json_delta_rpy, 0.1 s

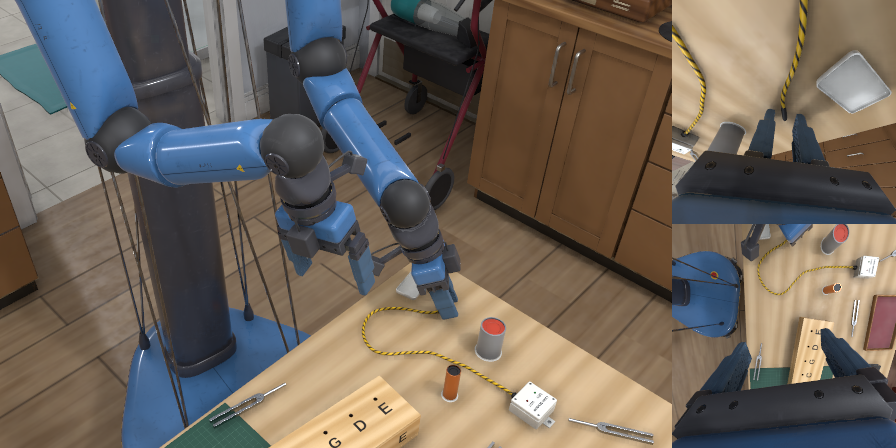R 480 -18 225, 9 21 -97, 92 36 16, 94. L 485 223 19, 29 27 -92, -73 68 -4, 26. Base. Camera 1063 -446 915, -62 46 -64, 59 81 0

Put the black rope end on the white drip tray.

{}
